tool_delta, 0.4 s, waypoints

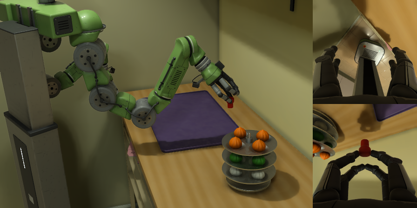R 252 587 1464, 66 73 -15, 23 0 97, 22, tips 18 -19 146, 18 19 146, -18 7 142, -18 -7 142. L -303 762 1958, 0 100 0, 83 0 -56, 126, tips 18 74 147, 18 -74 147, -18 -74 147, -18 74 147. Base. Camera 1663, -2 38 92, 100 6 0

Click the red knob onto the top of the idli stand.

R450359516516499516485t500511496i500484494m500499500r500502499 L500500500 B500500500
